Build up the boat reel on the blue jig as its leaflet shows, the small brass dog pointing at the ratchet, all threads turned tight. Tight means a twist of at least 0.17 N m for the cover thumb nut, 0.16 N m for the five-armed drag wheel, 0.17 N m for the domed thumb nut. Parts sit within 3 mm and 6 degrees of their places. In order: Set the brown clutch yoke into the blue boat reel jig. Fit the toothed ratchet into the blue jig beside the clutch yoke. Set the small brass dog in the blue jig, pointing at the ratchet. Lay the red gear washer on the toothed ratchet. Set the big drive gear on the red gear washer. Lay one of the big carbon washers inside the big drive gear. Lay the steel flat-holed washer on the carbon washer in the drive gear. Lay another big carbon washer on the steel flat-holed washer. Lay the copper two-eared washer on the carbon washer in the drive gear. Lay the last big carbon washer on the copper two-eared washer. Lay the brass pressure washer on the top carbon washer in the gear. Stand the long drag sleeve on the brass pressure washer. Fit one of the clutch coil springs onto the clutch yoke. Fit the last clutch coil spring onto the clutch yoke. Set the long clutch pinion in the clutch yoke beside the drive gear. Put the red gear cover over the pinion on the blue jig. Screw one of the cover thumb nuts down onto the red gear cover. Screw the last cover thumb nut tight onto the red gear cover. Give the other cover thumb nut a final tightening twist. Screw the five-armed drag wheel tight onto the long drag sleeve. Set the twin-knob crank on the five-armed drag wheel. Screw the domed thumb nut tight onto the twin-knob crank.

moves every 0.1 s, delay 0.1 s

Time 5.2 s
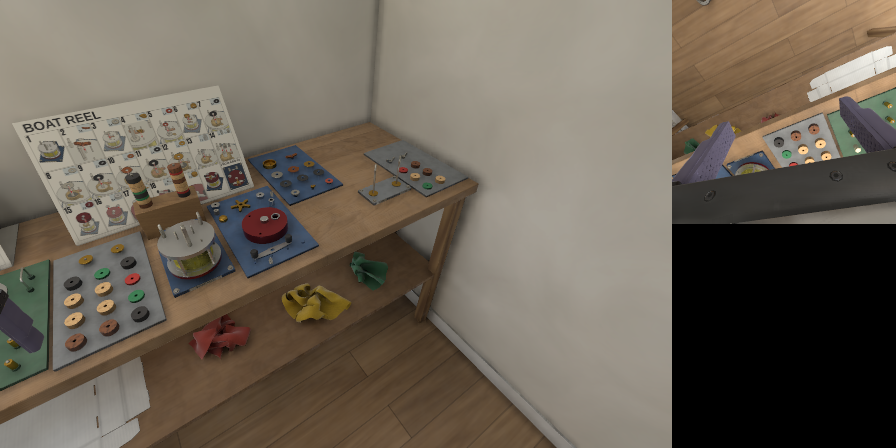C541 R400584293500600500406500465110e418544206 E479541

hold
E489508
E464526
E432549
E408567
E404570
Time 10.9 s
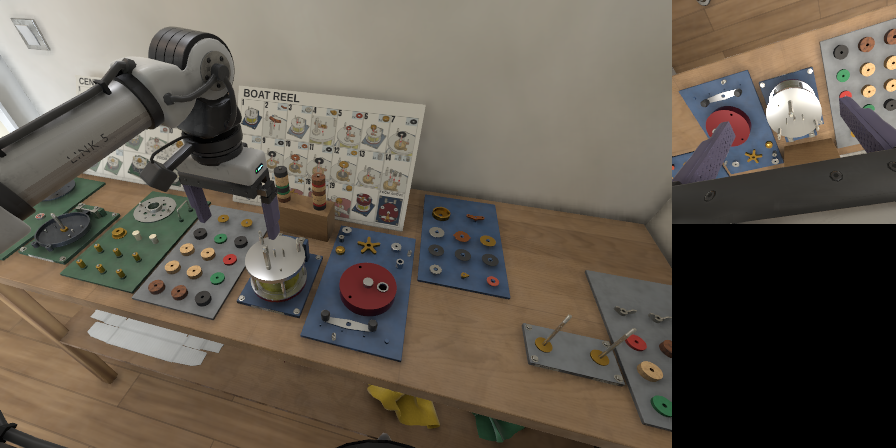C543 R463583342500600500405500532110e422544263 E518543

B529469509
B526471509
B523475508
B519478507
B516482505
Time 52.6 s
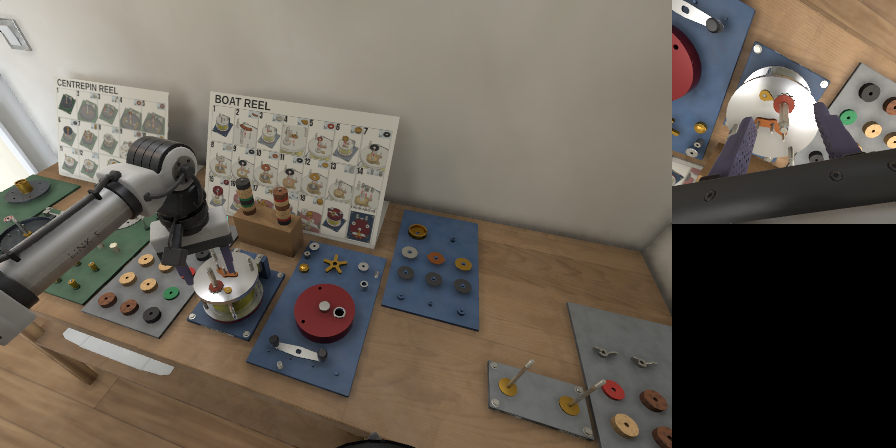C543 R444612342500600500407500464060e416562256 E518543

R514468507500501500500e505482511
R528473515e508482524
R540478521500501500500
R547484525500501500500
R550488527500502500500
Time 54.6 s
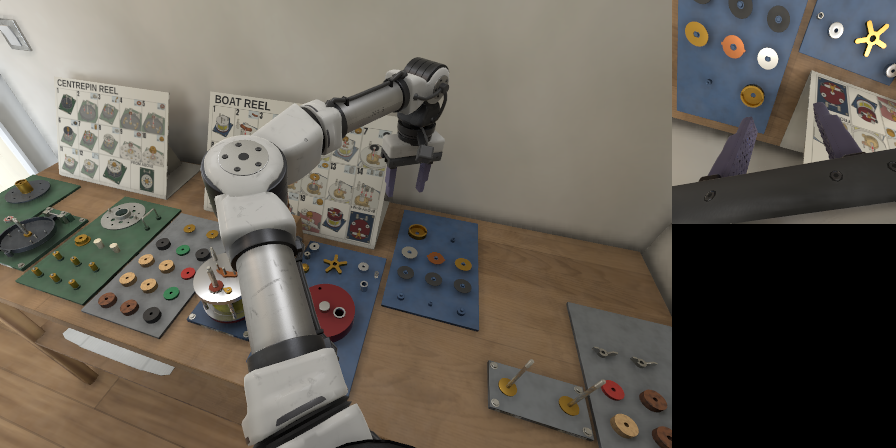C543 R541607393499600500403499478060e474552328 E518543

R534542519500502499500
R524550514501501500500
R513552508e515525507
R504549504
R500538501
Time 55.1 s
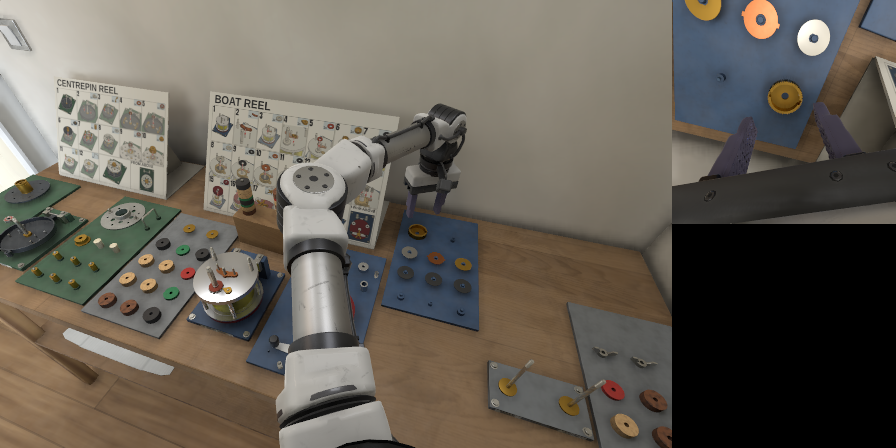C543 R555631400499600500402499480060e491566335 E518543

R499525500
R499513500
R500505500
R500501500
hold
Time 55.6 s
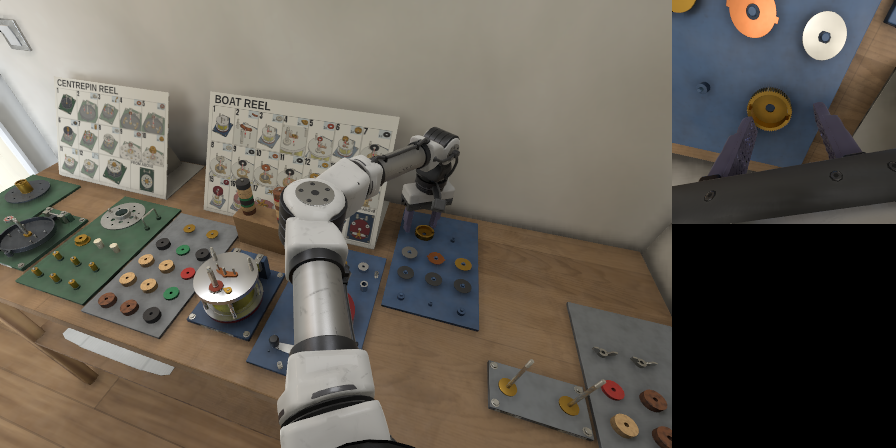C543 R555641400500600501402500480060e491572336 E518543

hold
hold
R506498499
R514497498
R525498496e520497503
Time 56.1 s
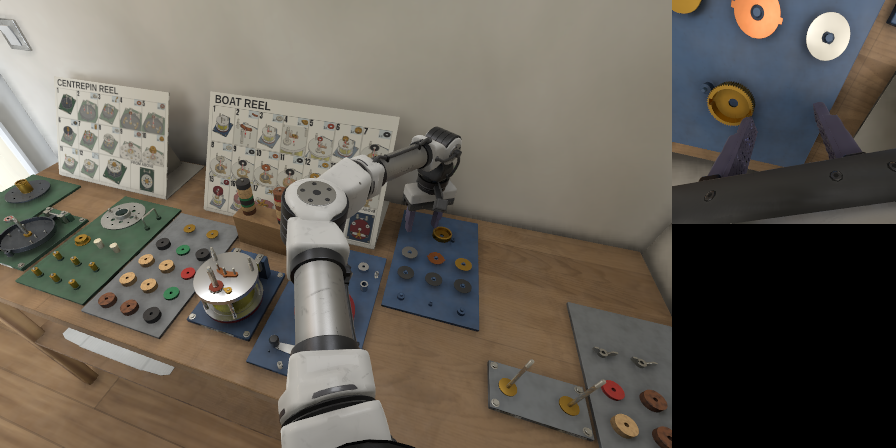C543 R556640400500600501402500480060e492572336 E518543

R533500495500499500500
R529502496
R519503497
R509501499
R503500499
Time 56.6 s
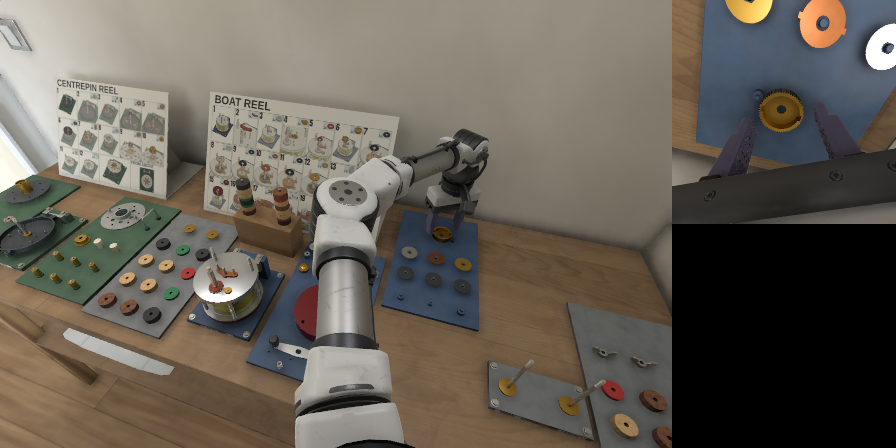C543 R569641398500600501402500479060e502573337 E518543

hold
hold
R499505500
R500510500
R500511500
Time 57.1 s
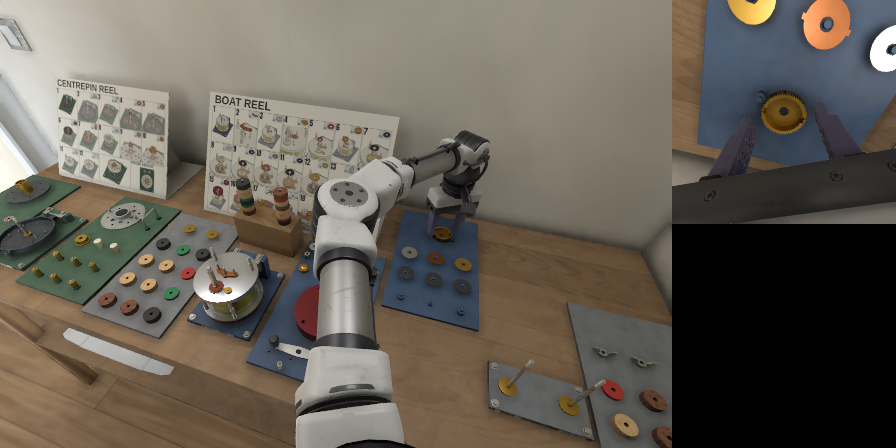C543 R569642398500600501402500479060e503573337 E518543

R500509500
R500505500
hold
R500500500
hold
R500500500500500500483
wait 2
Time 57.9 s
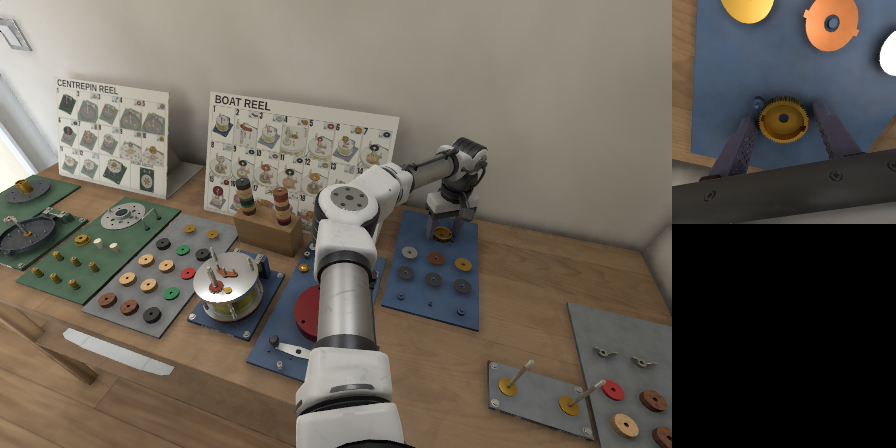C543 R569645398500600501402500479060e503576337 E518543

hold
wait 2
R500499500
R499495500
R498489500
R494480498e492485499
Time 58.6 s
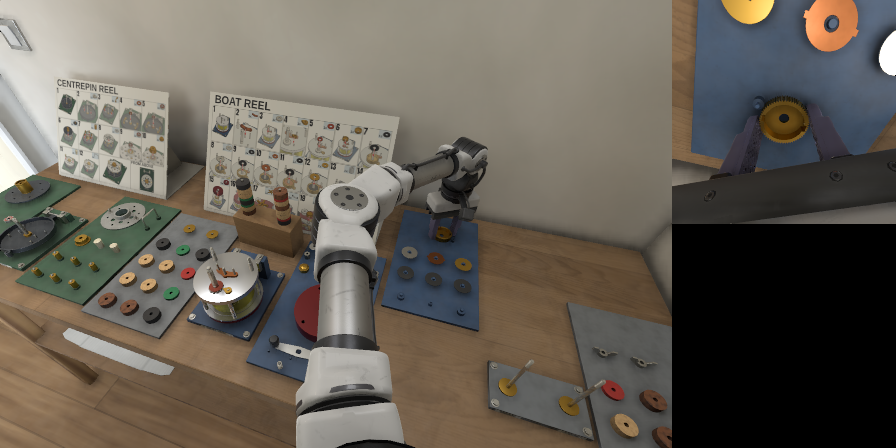C543 R569645398500600501402500479047e503575337 E518543

R487473494
R474468488
R462466483
R455469480
R452473478e449480484
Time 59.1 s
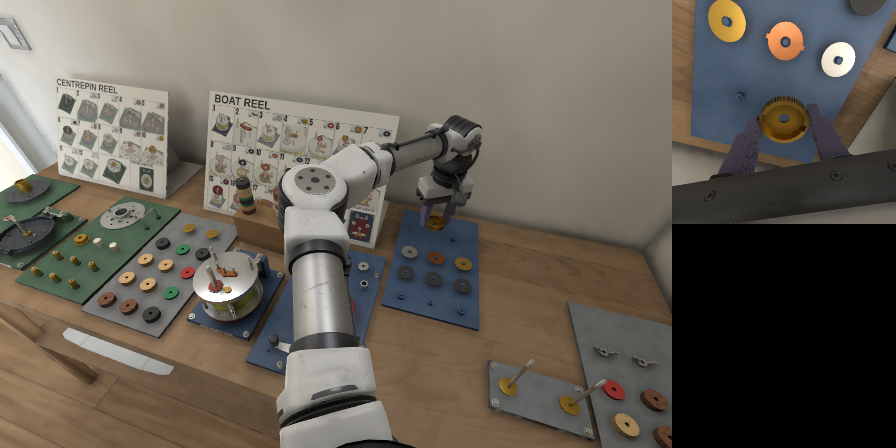C543 R559630393500600501402500479047e489565335 E518543

R450477477e449481480
R449479477e451484477
R448481477e453488474
R447483477499501500500e454488470
R447484476
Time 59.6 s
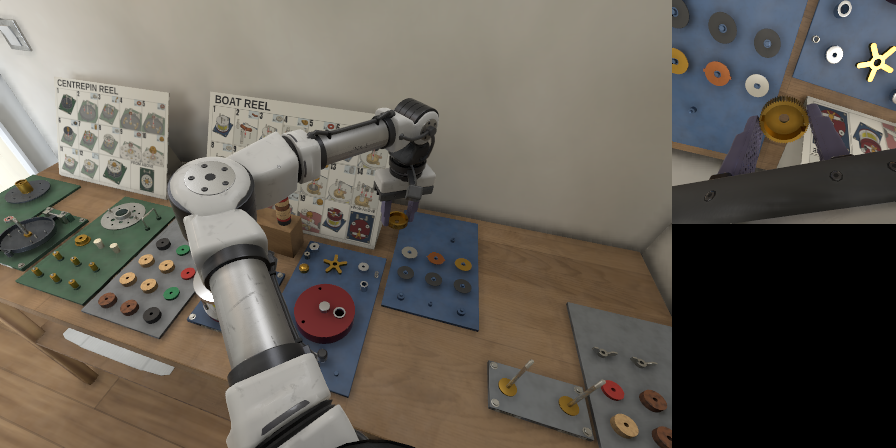C543 R532618381500600501402500479047e462557324 E518543

R447485476
R447486476
R447488476e464494461
R446488476e467492458
R446489476500501501500
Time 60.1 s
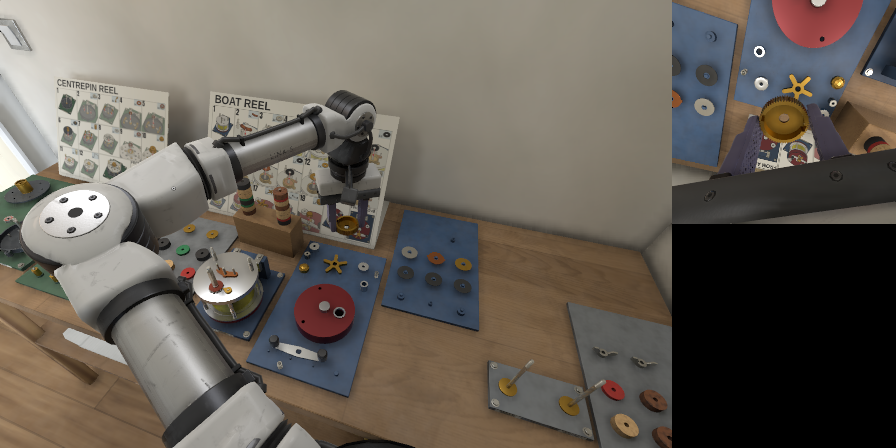C543 R503610369500600500402500480047e439553304 E518543

R447490476
R447491476
R446492476e479500456
R446494476e482500455
R446495475e485502456
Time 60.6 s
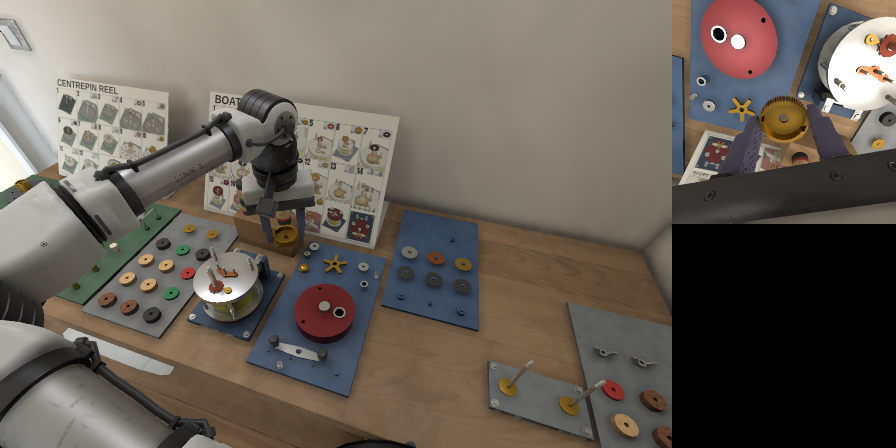C543 R474605356500600501402500481047e424552280 E518543

R448497476e487505458
R453500479e491505465
R460504482e493507470
R473507488e496505480
R485507493
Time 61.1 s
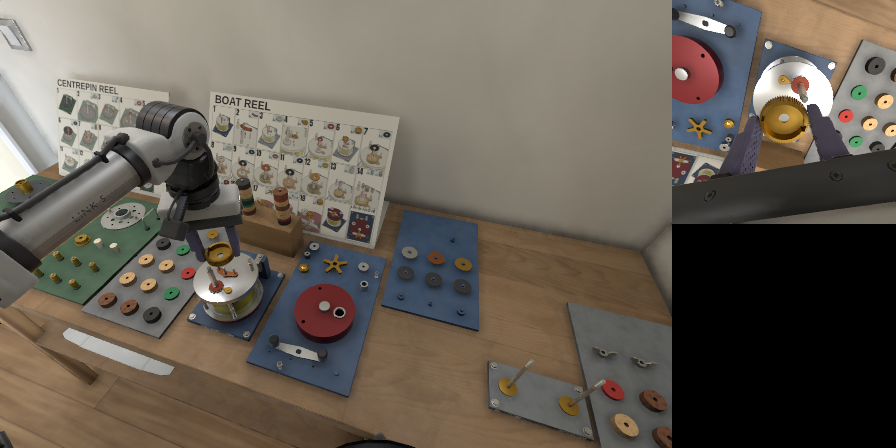C543 R448604344500600501402500481047e418555259 E518543

R494505497
hold
hold
hold
R500502500
R500505500
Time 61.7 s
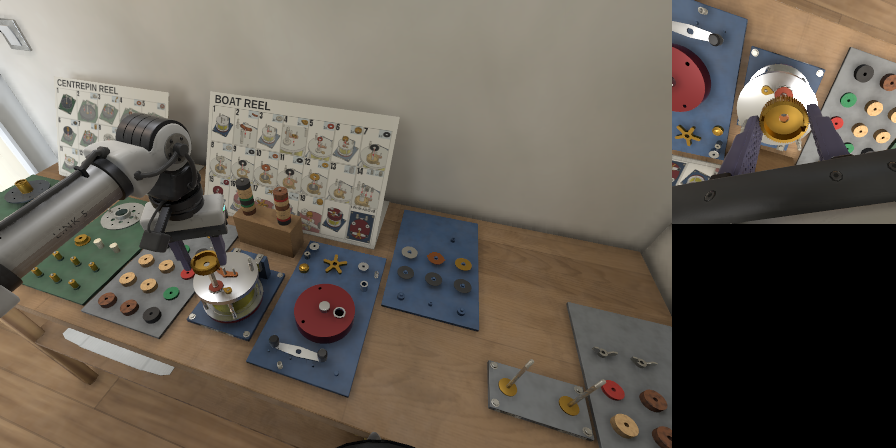C543 R444606342499600500402500481047e417556256 E518543

R500507500500501499500
R501507500
R500507500500500500500
R500508500
R500510501
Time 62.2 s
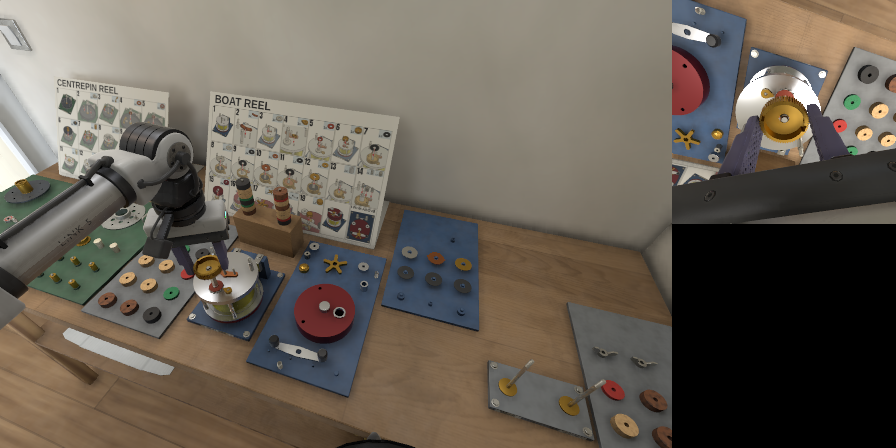C543 R444610342500600500402500481047e417558256 E518543

R500513500
R500518500
R500521500e499508501
R500518500e499506500
R500512500e499505499
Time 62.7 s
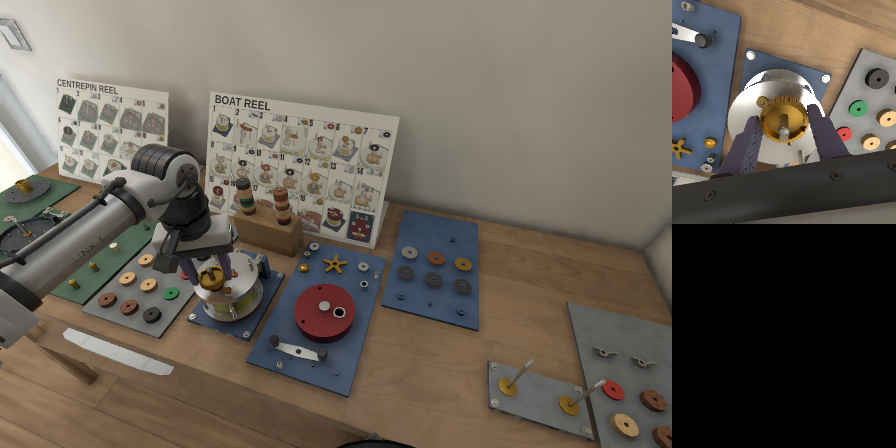C543 R444618342500600500402500481047e416562256 E518543

hold
R500501500
hold
hold
R500500500500500500510
R500500500500500500506
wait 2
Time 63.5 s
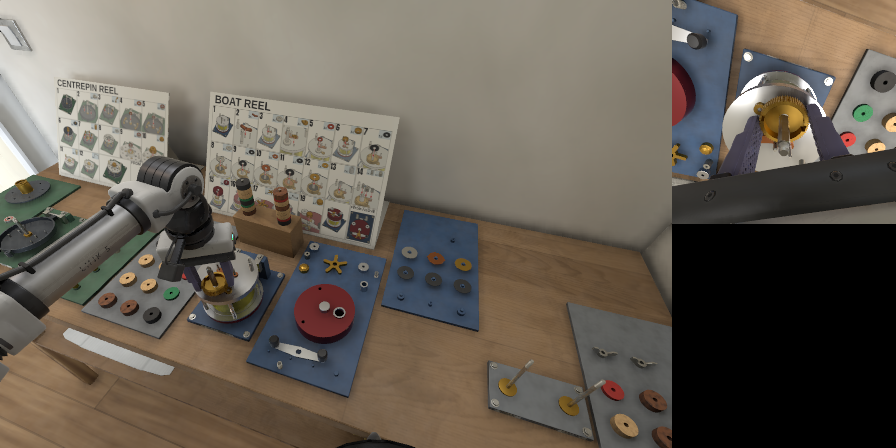C543 R444622342500600500402500481047e416564256 E518543

hold
hold
R500496500
R500490500
R500479500
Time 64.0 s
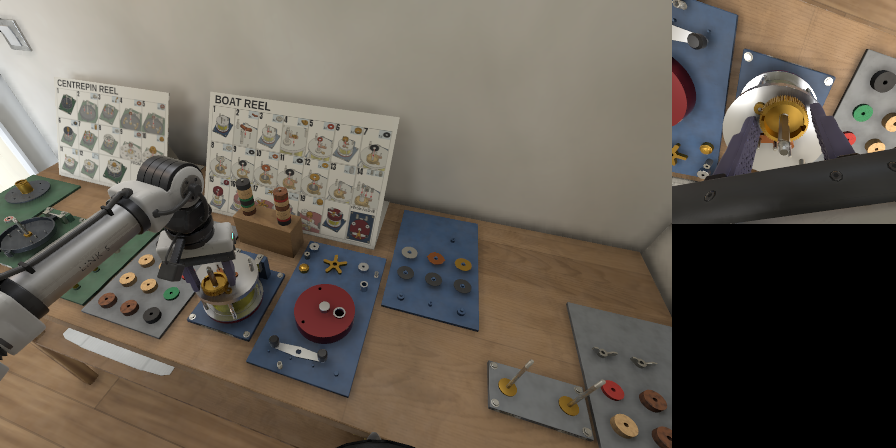C543 R444621342500600500402500481053e416564256 E518543

R500467500e503483500
R506463501e504479502
R516468503e505482509
R530477508e506486519
R545486512500502500500e507489527
